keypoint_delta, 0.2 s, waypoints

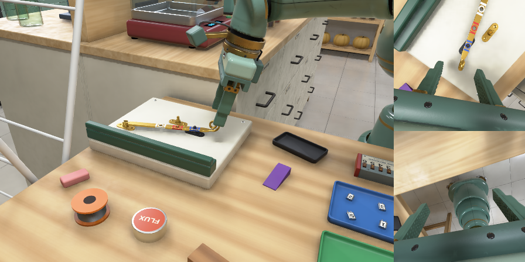R 270 89 983, 0 100 0, 53 0 85, 110. L 49 266 537, -24 97 3, 1 -3 100, 55. Camera 350, 1 50 87, 100 -2 0

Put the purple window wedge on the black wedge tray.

R500500500 L512495489499501494521503496
